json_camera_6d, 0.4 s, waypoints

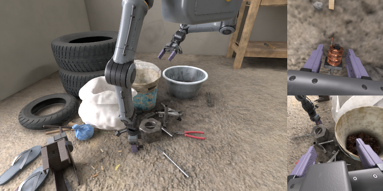R 154 -274 1127, -56 82 -13, -62 -31 72, 94. L -53 315 951, 6 85 52, 0 -52 85, 52. Base. Camera 777, -4 -85 -52
{"right": {"position": [0.154, -0.274, 1.127], "rotation": [-0.548, -0.486, -0.681, -0.621, -0.310, 0.720], "gripper": 0.094}, "left": {"position": [-0.053, 0.315, 0.951], "rotation": [-0.998, 0.050, 0.027, -0.002, -0.519, 0.855], "gripper": 0.052}, "base": [0.000, 0.000, 0.000]}

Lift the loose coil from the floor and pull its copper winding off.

{"right": {"position": [0.154, -0.273, 1.127], "rotation": [-0.547, -0.487, -0.681, -0.621, -0.309, 0.720], "gripper": 0.094}, "left": {"position": [-0.053, 0.316, 0.951], "rotation": [-0.998, 0.050, 0.026, -0.004, -0.518, 0.855], "gripper": 0.012}, "base": [0.000, 0.000, 0.000]}
